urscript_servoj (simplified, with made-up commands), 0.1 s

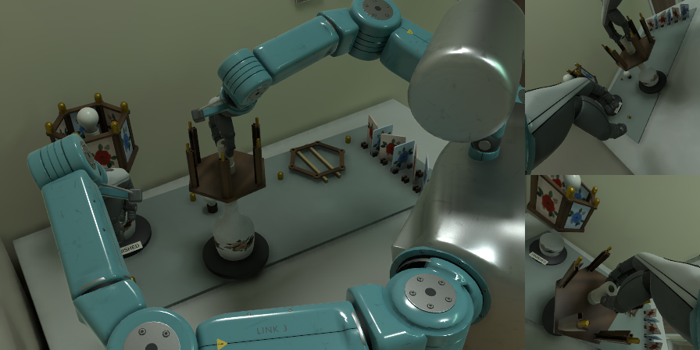R joints 123 9 -99 85 78 -101 109, 560 -54 307, 1 0 -100, 78 -62 1, 21, tips 14 29 124, 24 66 125, 6 63 125. L joints 102 47 -71 81 104 -77 -25, 578 220 313, 0 0 -100, -50 87 0, 34, tips 15 -22 124, 24 -71 125, 7 -71 125. Torso joints 254. Base. Camera 2 682 927, 43 -67 -60, -86 -51 -5
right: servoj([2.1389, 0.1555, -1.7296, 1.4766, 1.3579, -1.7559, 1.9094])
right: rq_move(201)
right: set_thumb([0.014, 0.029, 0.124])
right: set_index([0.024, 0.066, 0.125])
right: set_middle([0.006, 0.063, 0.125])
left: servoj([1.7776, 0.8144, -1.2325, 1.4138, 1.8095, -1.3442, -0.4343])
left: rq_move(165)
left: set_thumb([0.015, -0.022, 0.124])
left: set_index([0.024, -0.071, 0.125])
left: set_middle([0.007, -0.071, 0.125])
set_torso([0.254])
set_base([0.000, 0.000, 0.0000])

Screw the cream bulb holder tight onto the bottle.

right: servoj([2.1212, -0.0503, -1.7947, 1.1254, 1.4953, -1.9543, 2.1992])
right: rq_move(239)
right: set_thumb([0.017, 0.044, 0.120])
right: set_index([0.023, 0.059, 0.123])
right: set_middle([0.006, 0.055, 0.122])
left: servoj([1.7715, 0.8121, -1.2342, 1.4077, 1.8094, -1.3401, -0.4404])
left: set_thumb([0.016, -0.022, 0.124])
set_torso([0.256])
set_base([0.000, 0.000, 0.0001])
